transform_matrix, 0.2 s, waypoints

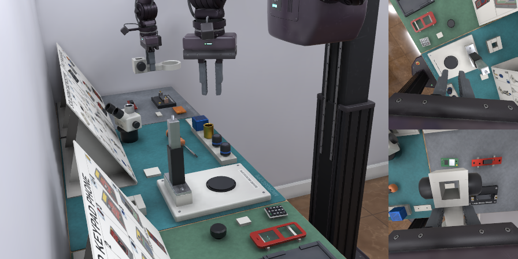R 448 -436 198, 0 0 -100, 0 -100 0, 36. L 466 267 311, -1 0 -100, 88 -47 0, 20. Base. Camera 778 1107 595, -28 -88 -39, -95 32 -4
right matrix: 1.000 -0.003 -0.002 0.448 -0.003 -1.000 0.001 -0.436 -0.002 -0.001 -1.000 0.198; gripper: 0.036
left matrix: 0.474 0.881 -0.006 0.466 0.881 -0.474 -0.002 0.267 -0.005 -0.005 -1.000 0.311; gripper: 0.020
base: 0.000 0.000 0.000

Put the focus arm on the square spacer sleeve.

right matrix: 1.000 -0.007 -0.002 0.448 -0.007 -1.000 0.002 -0.436 -0.003 -0.002 -1.000 0.199; gripper: 0.000
left matrix: 0.474 0.880 -0.006 0.466 0.880 -0.474 -0.003 0.267 -0.005 -0.004 -1.000 0.311
base: 0.008 0.053 0.000
